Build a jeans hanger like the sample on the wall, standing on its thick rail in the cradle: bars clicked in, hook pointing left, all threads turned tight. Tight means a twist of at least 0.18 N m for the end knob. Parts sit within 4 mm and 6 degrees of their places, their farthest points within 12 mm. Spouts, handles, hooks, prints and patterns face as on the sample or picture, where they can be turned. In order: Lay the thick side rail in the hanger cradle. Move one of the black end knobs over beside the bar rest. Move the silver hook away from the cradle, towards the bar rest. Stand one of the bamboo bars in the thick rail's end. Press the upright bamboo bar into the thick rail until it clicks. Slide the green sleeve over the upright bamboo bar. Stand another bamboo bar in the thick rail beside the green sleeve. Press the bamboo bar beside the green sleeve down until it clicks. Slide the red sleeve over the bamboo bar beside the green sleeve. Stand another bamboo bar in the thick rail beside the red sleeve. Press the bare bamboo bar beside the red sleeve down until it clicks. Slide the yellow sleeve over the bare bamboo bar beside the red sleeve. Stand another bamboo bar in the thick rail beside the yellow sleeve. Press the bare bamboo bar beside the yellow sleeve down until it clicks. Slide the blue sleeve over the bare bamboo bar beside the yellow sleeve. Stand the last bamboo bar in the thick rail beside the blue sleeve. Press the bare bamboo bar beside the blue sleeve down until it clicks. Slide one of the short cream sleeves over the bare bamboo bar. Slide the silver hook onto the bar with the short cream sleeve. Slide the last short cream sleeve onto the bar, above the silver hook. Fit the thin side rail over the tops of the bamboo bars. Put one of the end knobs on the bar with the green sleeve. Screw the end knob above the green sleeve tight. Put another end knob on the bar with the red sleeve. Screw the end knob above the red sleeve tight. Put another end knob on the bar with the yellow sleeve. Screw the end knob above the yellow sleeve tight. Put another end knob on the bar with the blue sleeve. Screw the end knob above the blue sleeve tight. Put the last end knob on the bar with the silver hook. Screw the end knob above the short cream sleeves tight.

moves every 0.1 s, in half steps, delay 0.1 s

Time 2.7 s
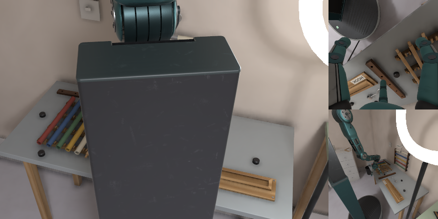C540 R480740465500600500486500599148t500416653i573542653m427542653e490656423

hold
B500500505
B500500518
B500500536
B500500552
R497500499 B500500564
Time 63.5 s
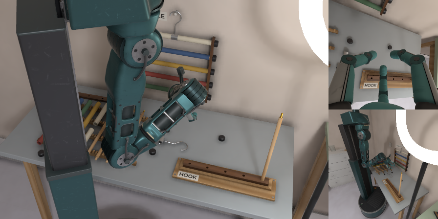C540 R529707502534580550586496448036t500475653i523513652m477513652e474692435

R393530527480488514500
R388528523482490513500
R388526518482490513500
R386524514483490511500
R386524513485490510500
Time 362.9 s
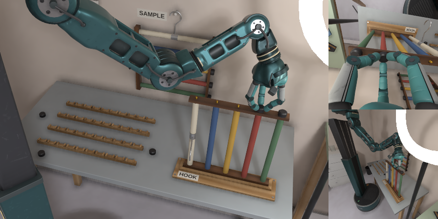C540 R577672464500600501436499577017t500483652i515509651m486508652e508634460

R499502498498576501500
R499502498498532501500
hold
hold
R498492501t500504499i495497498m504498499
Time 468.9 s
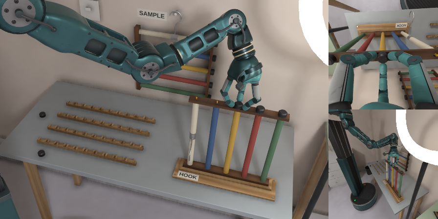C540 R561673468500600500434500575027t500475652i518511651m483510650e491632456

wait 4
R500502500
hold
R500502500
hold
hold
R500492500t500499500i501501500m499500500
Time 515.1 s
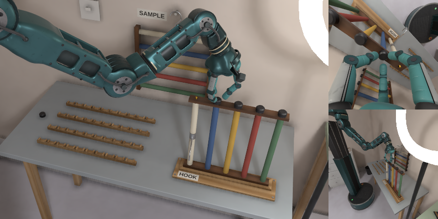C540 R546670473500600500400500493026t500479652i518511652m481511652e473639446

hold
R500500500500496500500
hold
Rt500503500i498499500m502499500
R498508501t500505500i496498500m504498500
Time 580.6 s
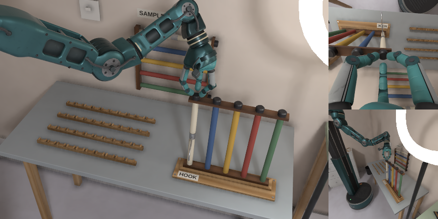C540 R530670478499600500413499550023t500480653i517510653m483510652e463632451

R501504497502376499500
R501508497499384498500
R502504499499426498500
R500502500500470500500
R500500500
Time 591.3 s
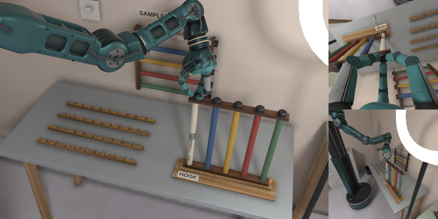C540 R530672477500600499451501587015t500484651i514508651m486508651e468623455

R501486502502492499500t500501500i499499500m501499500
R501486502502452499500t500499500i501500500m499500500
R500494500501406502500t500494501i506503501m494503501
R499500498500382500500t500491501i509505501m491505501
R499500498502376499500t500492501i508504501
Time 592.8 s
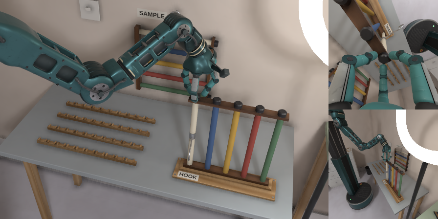C540 R530673477501600500403500475027t500478652i519511652m481511652e459640443

R498502501499502503500t500504500i496498500m504498500
Rt500504500i501500500m504498500
R500500500500502500500t500499500i499499500m501500500
Rt500511495i485491492m514492492
R500502500500508500500t500521489i472484482m526485482
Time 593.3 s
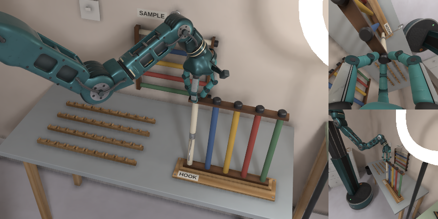C540 R530674477500600500403500477023t500481652i518510653m483510653e460639443

R500500500500534500500t500520489
R500500500500558500500
R501498502500548500500t500520488i473484481m526485482
Rt500523487i470482478m529484479
Rt500525485i467481474m532482476
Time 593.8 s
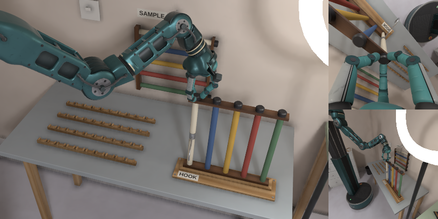C540 R530674477500600500400500506019t500483651i516509652m485509651e460638446

Rt500526484i465480472m533481474
hold
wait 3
R497496499
hold
hold
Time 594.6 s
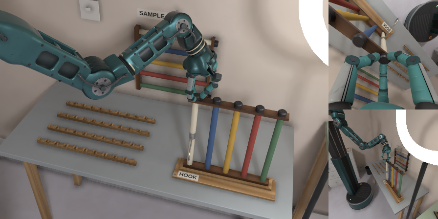C540 R530674477500600500400500506019t500483651i516509652m485508651e460638446

hold
R498498501500536500500
R498498501500566500500
R498496501499554498500
R498496501499524498500
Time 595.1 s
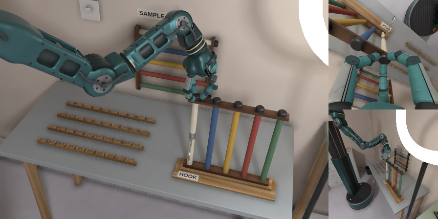C540 R530674477500600500406500533019t500483651i516509652m485508651e461635449

hold
hold
R497498499500536500500
R498498501500564500500
R498498501500554500500m533482475
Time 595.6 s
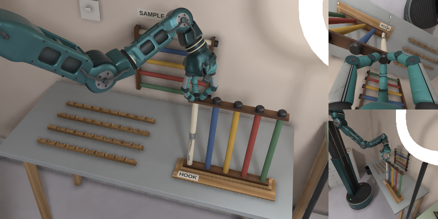C540 R530674477500600500414500550019t500483651i516509652m485509651e463632451

R498498501m533482474
Ri467480472m534482472
Rm535481472
Rt500520489i474484481m528485481
Rt500507497i490494495m510495495
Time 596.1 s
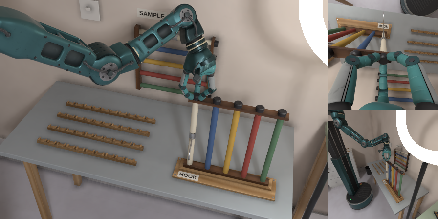C540 R530674477500600500422500563018t500483651i515509651m484509652e463631452

Rt500499500i501500500m499500500
Rt500499500
Rt500499500i501501500m499500500
Rt500499499i501501499m499501499
R500500500500502500500t500497499i503502499m497502499
hold
Rm498501500
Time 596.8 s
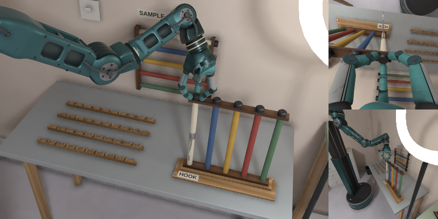C540 R530673477500600500423500564026t500479651i518511651m481511652e464631452

Rt500499501i502501501m498501501
Rt500498501
hold
Rt500498501
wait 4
R500502500
hold
hold
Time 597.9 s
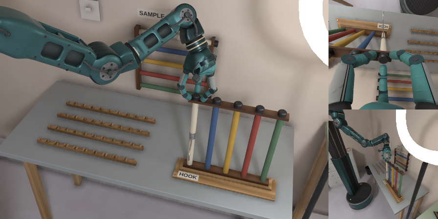C540 R530673477500600500423500564033t500475652i521512652m479512652e464631452

hold
R500492500t500499500i502501500m498501500
R500480500
R500466500t500499500
R500458500
R500460500
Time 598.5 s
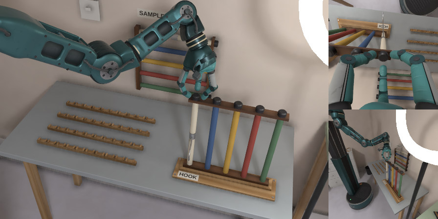C540 R530669477500600500423500564037t500474652i523513652m477513652e464629453

R500468500
R498484501
hold
R500500500
hold
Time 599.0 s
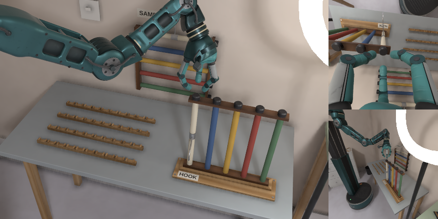C540 R530664477500600500423500564037t500474652i523513652m477513653e465628453

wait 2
R501500493504498500500t500505500i496498500m504497500
R504500480508498498500
R506504459517496494500t500505500i496498500m504497500
R508508440525494492500t500505500i496498500m505497500
R510522426530492489500t500505500i496498500
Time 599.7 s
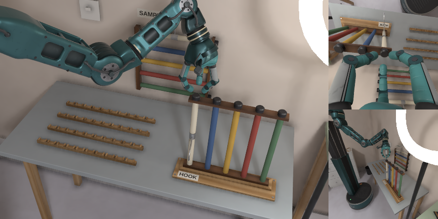C540 R531664472503600508422497562027t500479652i519511652m481511653e464635445

R512536425534492487500t500505500i496498500m505497500
R512556429538490486500t500505500i496498500m505497500
R512574440538490486500t500505500i496498500m505497500
R512592449538492486500t500505500i496498500m505497500
R514602457536492487500i496498500
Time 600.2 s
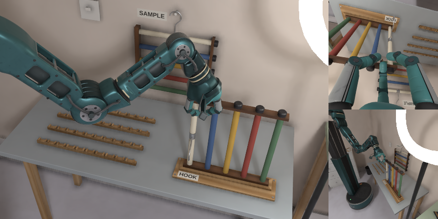C540 R535677456511591539416488553012t500487652i514508652m488507653e453649425

R510600466529494487500i496498500
R508588476523496488500t500503499i497498499m504498498
R505566484516498492500t500507497i493496496m509495495
R503540492509500496500t500500501i499499500m501500500
R501520497504500498500t500498501m498501501
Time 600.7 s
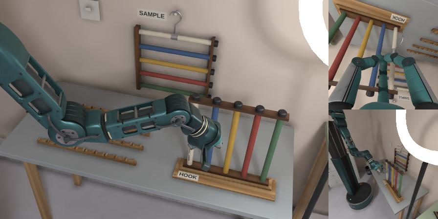C540 R537697449516580558413484546001t500492652i508505651m493504651e447653418

hold
hold
hold
R499510503
R499524507
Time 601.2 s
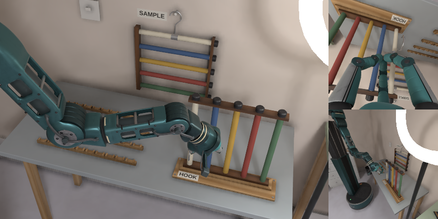C540 R537700449517579559413484546004t500490653i509505652m491505652e446653417

R500544513
R497556517
R490558516
R479552513
R458532505
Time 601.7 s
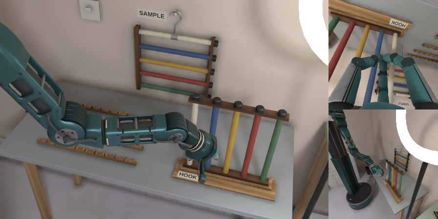C540 R535713453517579559413484546004t500490653i509505652m491505652e445654419

R438512502
R429500506
R429500515500498500500
R435500526
R439500535
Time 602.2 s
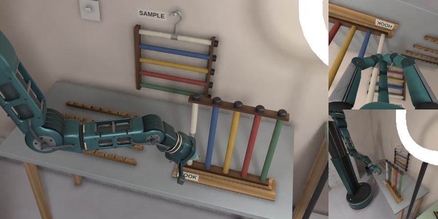C540 R520714455517579559412484546004t500490653i509505652m491505652e432659418

R446500545
R454500550
R463500555
R471500555
R483500547
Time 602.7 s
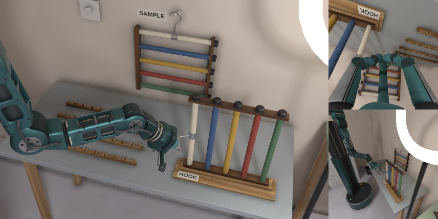C540 R507714468517579559412484546004t500490653i509505652m491505652e421661419

R491500536
R496500531
R498500528
R499500525
R499500521
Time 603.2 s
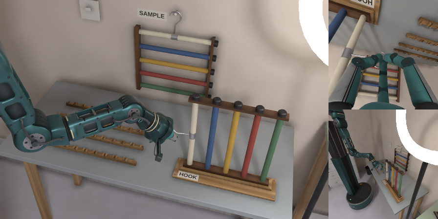C540 R506714476516579559412484545004t500490653i509505652m491505652e422661421

R499500512
R500500504
hold
hold
R501500488
R500500478
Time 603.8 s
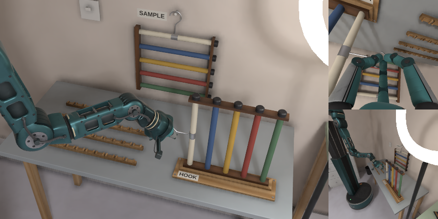C540 R506714477516579559412484545004t500490653i509505652m491505652e422661421

R501500470
R500500473
R501500484
R501500493
hold
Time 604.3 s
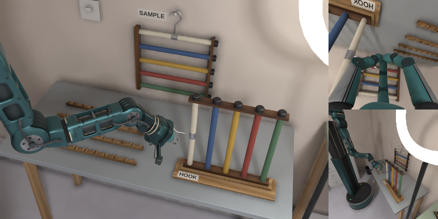C540 R506714472516579559412484545004t500490653i509505652m491505652e421661419

hold
R495494498t500497500i502501500m498501500
R487484493t500492500i507504500m493504500
R476472483t500487500i512507500m488507500
R466462477t500485500i514508500m486508500
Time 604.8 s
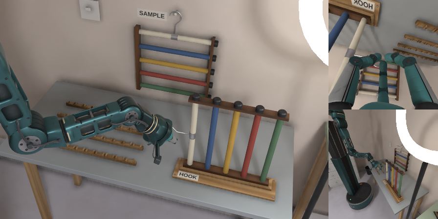C540 R504711470516579559412484545018t500482653i515508652m486508652e418661418

R461456475
R458452474
R458452474
R458452474
R461454475
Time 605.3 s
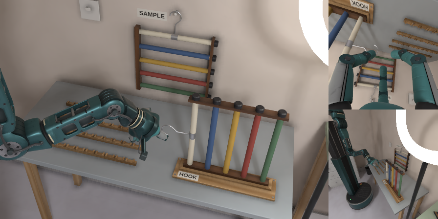C540 R493699463517579559412484546040t500472653i525514652m476514652e407662414

R463456476
R472468480500500500500
R481480489
R491490496
hold
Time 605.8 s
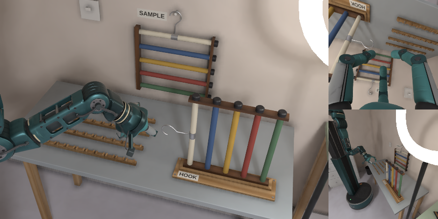C540 R487692459517579559412484546041t500472653i525514652m475514652e402662412

hold
hold
hold
hold
hold
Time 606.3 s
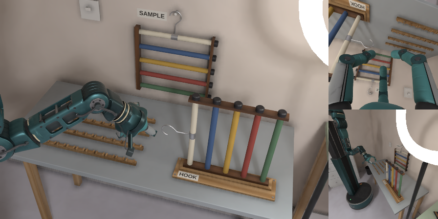C540 R487692459517579559412484546041t500472653i525514652m475514652e402662412

hold
hold
hold
hold
hold
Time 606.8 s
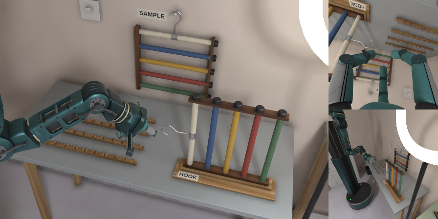C540 R487692459517579559412484546041t500472653i525514652m475514652e402662412

done
